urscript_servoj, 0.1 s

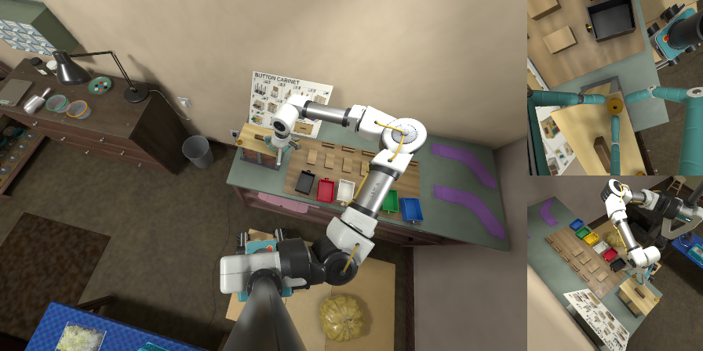R joints 121 38 -123 101 -71 72 124, 520 -123 162, 0 0 -100, -33 94 0, 38, tips 0 -25 167, 22 12 167, -22 13 167. Torso joints 330. Base. Camera 97 -11 1031, 35 -3 -94, -9 -100 0
servoj([2.1192, 0.6550, -2.1505, 1.7546, -1.2360, 1.2551, 2.1722])
rq_move(200)
set_thumb([0.000, -0.025, 0.167])
set_index([0.022, 0.012, 0.167])
set_middle([-0.022, 0.013, 0.167])
set_torso([0.330])
set_base([0.000, 0.000, 0.0000])

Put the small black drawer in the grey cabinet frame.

servoj([2.1281, 0.6568, -2.1457, 1.7548, -1.2290, 1.2655, 2.1703])
set_thumb([0.000, -0.025, 0.168])
set_middle([-0.021, 0.013, 0.168])
set_base([0.000, 0.000, 0.0003])
